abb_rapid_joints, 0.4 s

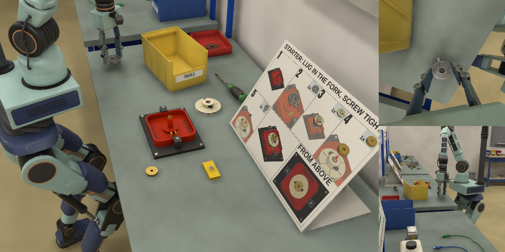R joints 46 23 77 141 -36 40 -54, 301 116 49, 0 0 -100, -92 -39 0, 57. Torso joints 326. Base. Camera -156 -1090 729, 43 65 -63, 83 -55 0
MoveAbsJ [46.4,22.8,76.9,140.7,-36.5,39.7,-53.9], vmax, fine, tool0;
g_MoveTo 57.0;
Set_torso [326.4];
Set_base [0.0,0.0,0.0];

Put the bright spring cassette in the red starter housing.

MoveAbsJ [76.4,24.7,103.0,140.0,-31.9,50.5,-59.7], vmax, fine, tool0;
g_MoveTo 49.3;
Set_base [-0.1,0.1,0.0];
